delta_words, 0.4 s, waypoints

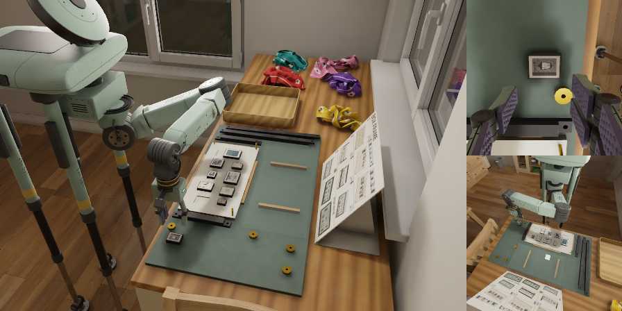R -192 828 819, 0 100 1, -97 0 25, 54. Base. Camera 922, -1 59 81, 100 2 0

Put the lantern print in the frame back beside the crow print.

R left 4 down 17 near 14 tipnear 1 B500500500
